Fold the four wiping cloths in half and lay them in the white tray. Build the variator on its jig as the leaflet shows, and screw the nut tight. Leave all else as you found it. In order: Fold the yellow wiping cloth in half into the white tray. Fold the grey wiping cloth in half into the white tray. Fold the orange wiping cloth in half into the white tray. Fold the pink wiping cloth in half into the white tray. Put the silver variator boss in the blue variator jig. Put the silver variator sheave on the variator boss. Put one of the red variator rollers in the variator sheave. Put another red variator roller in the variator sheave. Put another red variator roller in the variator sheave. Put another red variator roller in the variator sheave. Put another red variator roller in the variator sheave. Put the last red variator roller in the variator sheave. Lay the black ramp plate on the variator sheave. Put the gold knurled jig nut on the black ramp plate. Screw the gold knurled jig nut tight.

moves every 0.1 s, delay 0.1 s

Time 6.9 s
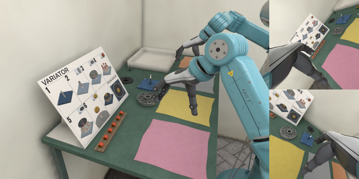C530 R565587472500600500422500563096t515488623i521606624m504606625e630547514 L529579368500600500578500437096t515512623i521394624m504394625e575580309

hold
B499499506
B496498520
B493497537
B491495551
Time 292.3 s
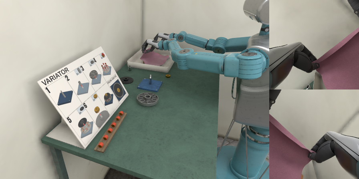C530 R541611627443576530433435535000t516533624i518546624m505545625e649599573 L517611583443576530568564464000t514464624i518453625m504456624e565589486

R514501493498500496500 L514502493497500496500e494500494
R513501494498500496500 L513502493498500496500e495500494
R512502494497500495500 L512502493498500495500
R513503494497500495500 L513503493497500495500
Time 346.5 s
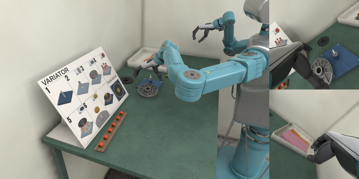C530 R607588576471594519422465552024t515527624i521566625m504566625e676606584 L518617484505599515594501465096t515524616i521383617m504382619e547578397

L498519489503500499500
L499520493502500499500
L499521498
L500521503
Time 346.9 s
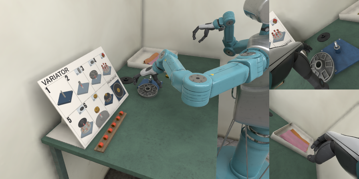C530 R607588576471594519422465552024t515527624i521566625m504566625e676606584 L517625480507598519594500465096t515524616i521383617m504382619e550579390

L501519505
L501516504
L501513502
L501508501
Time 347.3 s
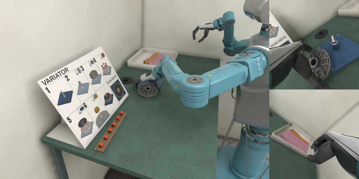C530 R607588576471594519422465552024t515527624i521566625m504566625e676606584 L517633482507598519594500465096t515524616i521383617m504382619e550581391

L501504501
hold
hold
L500499500
L500496499
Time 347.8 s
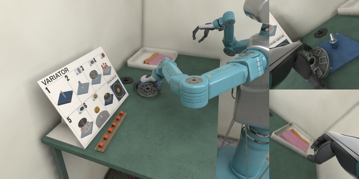C530 R607588576471594519422465552024t515527624i521566625m504566625e676606584 L517634482507598519594500465096t515524616i521383617m504382619e550582392

L499492498
L499489498
L499489498
L499490498
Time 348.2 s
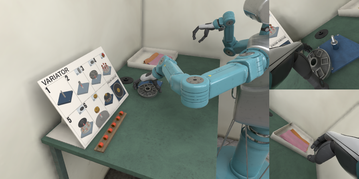C530 R607588576471594519422465552024t515527624i521566625m504566625e676606584 L517631481506598519594500465096t515524616i521383617m504382619e550581391

L499491498
L500494499
hold
hold
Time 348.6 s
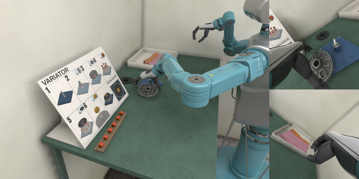C530 R607588576471594519422465552024t515527624i521566625m504566625e676606584 L517628481506598519594500465096t515524616i521383617m504382619e550580390

hold
L500500499t500495503i500505503m500506503
L500499499501502501500t500489507i500510507m500512507
L500499500501504501500i500511507m500512506
L500499500501505501500t500492505i500512506m500512504
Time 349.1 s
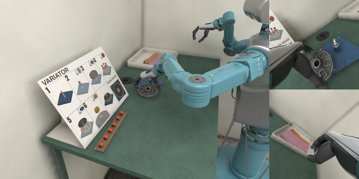C530 R607588576471594519422465552024t515527624i521566625m504566625e676606584 L517627480506598519593501463096t515518621i521388621m504390623e551580390

L500498499500505502500t500492503i500514503m500512501
L500498499501506502500t500488502i500512501m500512500
L500498499501507502500t500486502i500511500m500512500
L500499499501507502500t500489500i500510500m500512500
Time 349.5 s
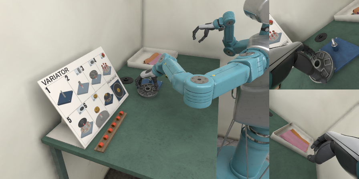C530 R607588576471594519422465552024t515527624i521566625m504566625e676606584 L517627480505598520589504456085t515505625i521405626m504405625e552579388

L500499500501507502500t500491499i500512500m500512500
L500499500501506502500t500491500i500512500m500512500
L500499500501506502500t500489500i500505500m500505500
L500500500501507502500t500495500i500505500m500504500
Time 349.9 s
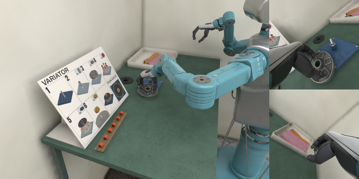C530 R607588576471594519422465552024t515527624i521566625m504566625e676606584 L517626480504598521584508447059t515493624i521419625m504419625e553579386

L500500500501507502500t500497500
L500500499501507501500t500497500
L500500499501506502500t500499500
L500500500501506502500t500492499i500505499m500503499
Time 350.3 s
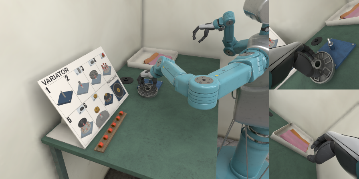C530 R607588576471594519422465552024t515527624i521566625m504566625e676606584 L517626480504598522578510439051t515487625i521422625m504421625e554578384

L500500501501507502500t500499500i500501500m500501500
L500501500501507502500t500493500i500504500m500502500
L500501499500506502500t500501500i500497500m500499500
L500500500500505501500m500499500
